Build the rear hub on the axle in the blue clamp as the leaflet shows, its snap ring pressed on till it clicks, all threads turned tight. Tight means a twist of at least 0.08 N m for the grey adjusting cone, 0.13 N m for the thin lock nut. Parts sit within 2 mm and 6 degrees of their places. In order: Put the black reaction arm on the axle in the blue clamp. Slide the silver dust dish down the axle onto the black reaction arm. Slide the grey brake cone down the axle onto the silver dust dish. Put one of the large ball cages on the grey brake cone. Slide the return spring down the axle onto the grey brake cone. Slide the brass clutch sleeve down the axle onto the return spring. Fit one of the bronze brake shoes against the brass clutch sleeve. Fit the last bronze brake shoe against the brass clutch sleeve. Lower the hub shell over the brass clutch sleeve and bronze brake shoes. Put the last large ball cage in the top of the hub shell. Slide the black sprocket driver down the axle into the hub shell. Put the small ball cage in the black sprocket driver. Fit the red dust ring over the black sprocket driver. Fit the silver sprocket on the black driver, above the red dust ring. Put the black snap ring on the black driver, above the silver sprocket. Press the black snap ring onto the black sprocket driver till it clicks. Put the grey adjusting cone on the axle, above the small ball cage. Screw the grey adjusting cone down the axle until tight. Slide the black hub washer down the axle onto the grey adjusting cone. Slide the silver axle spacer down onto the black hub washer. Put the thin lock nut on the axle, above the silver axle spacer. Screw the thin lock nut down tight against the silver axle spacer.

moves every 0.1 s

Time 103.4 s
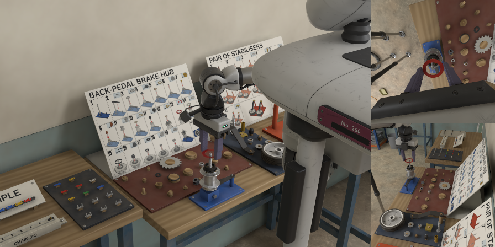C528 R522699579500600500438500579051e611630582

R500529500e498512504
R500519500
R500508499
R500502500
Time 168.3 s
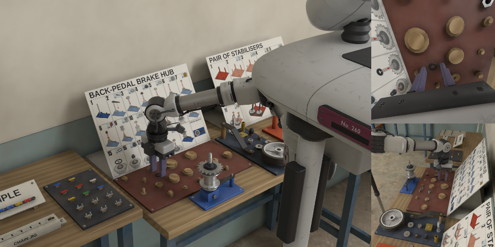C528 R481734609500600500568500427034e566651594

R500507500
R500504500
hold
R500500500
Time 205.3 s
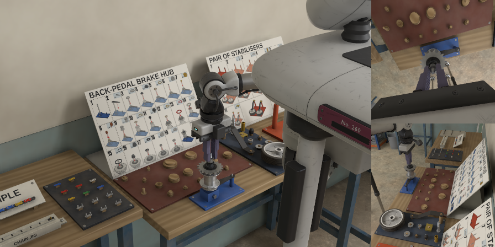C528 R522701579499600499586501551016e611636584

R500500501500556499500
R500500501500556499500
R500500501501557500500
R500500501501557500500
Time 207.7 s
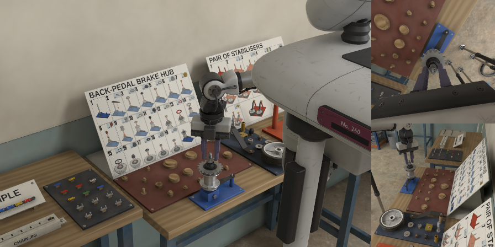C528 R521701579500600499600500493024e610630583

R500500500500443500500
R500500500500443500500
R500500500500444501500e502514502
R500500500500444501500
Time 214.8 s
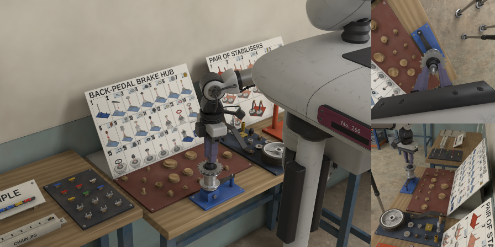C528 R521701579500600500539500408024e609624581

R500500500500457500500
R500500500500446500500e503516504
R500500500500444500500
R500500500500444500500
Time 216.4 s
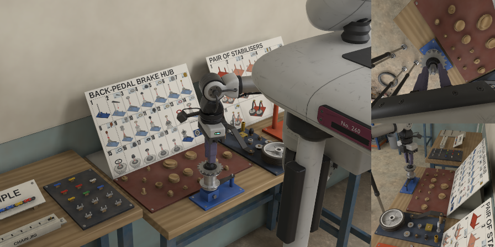C528 R521701579500600500474500596024e611644585

R500500500500444500500
R500500499500444500500
R500500500499444500500
R500500500500443500500
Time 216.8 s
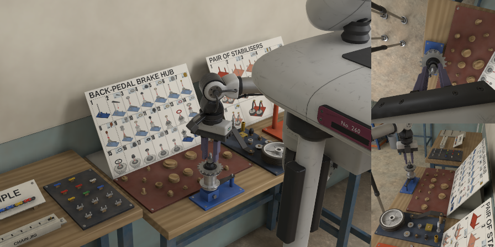C528 R521701579500600500408500539024e611646585

R500500500500443500500e500510501
R500500500500444500500
R500500500500444500500
R500500500500444500500
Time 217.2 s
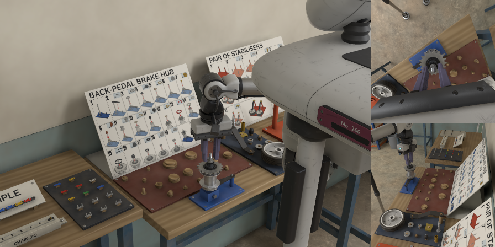C528 R521701579500600500405500470024e611650586

R500500500500447500500
R500500500500466500500
hold
R500500500500498500500
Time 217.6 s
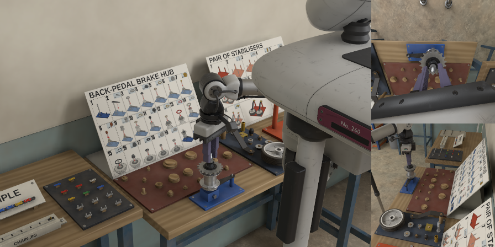C528 R521701579499600500438500421024e611651586

R500500500500500500476
hold
hold
hold
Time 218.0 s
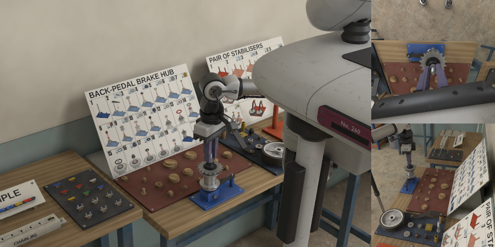C528 R522701579499600500439500421016e611651586

R500500500500504500500
R500500500500522500500
R500500500500543500500e499499500
R500500500500554500500
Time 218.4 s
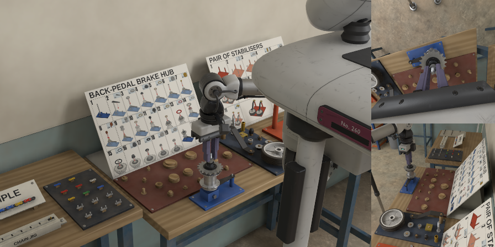C528 R522701579499600500412500452016e611651586

R500500500500556500500
R500500500500556500500
R500500500500557500500
R500500500500557500500
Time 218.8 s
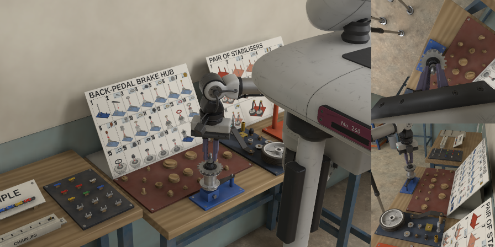C528 R522701579500600500405500530016e611648585

R500500500500556500500
R500500500500556500500
R500500500500557500500
R500500500500557500500
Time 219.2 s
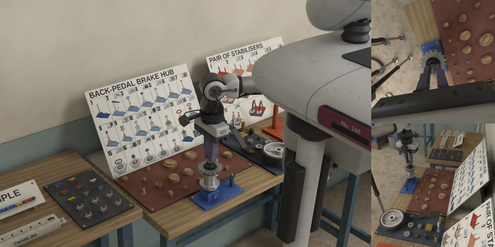C528 R522701579499600500456500590016e611644585

R500500500500556500500e499493499
R500500500500556500500
R500500500500557500500
R500500500500557500500
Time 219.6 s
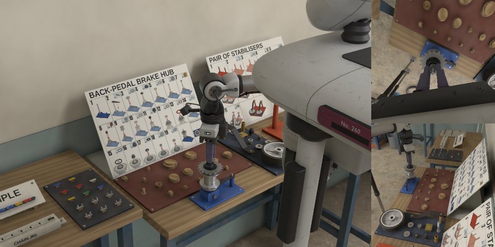C528 R522701579499600500534500594016e611640584

R500500500500556499500
R500500500500556499500e499491499
R500500500500557500500
R500500500500557500500
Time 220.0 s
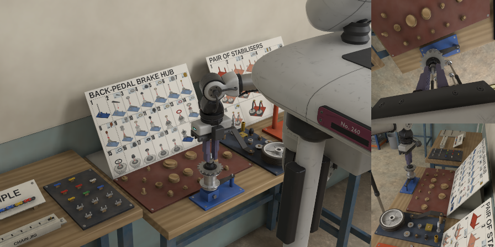C528 R522701579499600500591501541016e611636584

R500500500500556500500
R500500501500556500500
R500500501500557499500e498490499
R500500501500558499500
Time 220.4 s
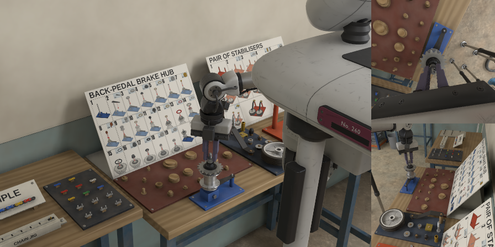C528 R521701579499600499593500463016e611631583

R500500501500558499500
R500500501500557500500
R500500501500554500500
R500500501500535499500
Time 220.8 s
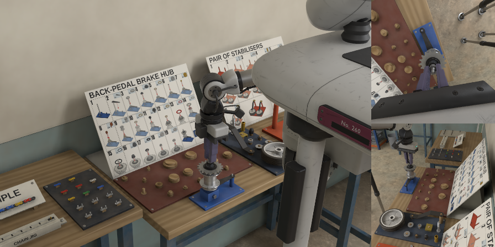C528 R521701579499600499548500413016e610626581

R500500501500515499500
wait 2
R500500501500501500510
R500500501500501500509
hold
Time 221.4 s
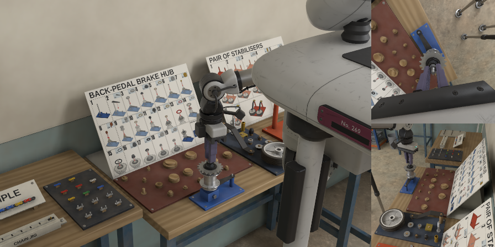C528 R521701579500600499537499407016e609624581

hold
hold
hold
R500498499500500500515
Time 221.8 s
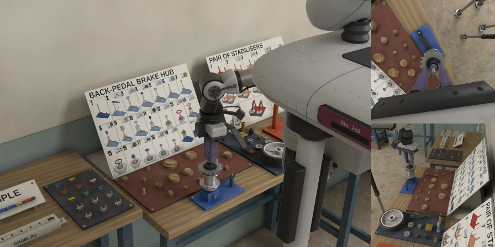C528 R521701579500600499537499407025e609624581

R500491499
R500482500
R501470500
R502460498500500500522e506486491
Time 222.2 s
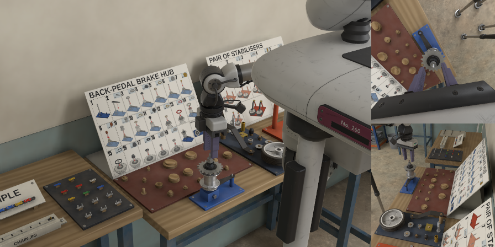C528 R522694579500600499537500407040e610621579

R507456490
R512459481
R518465474
R520471471
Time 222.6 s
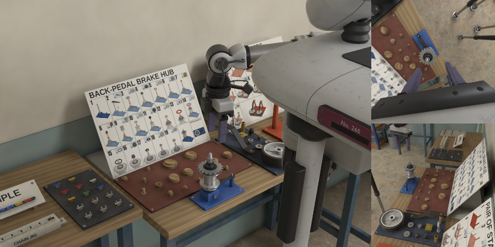C528 R526677572500600500537500407060e616614573

R517479476
R512486483
R506493491
hold
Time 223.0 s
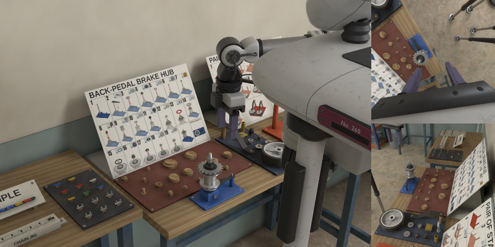C528 R532671565500600500537500407060e621611567

hold
hold
hold
hold
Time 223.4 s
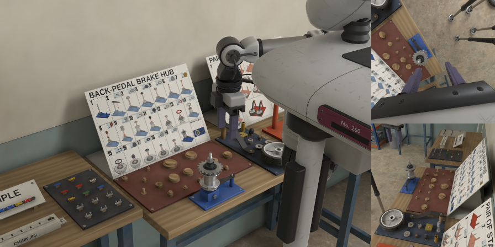C528 R532671565500600500537500407060e621611568

hold
hold
hold
hold
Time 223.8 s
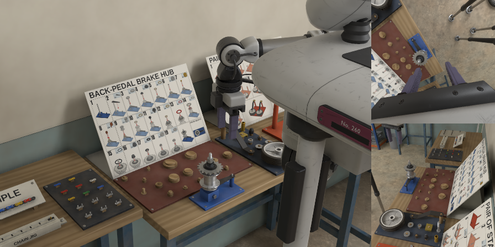C528 R532671565500600500537500407060e621611568

hold
hold
hold
hold
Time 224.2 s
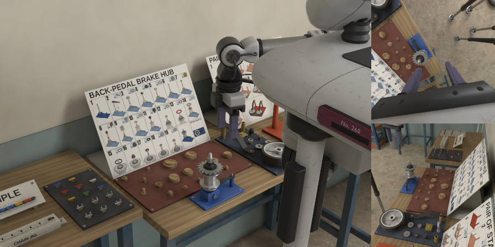C528 R532671565500600500537500407060e621611568

done
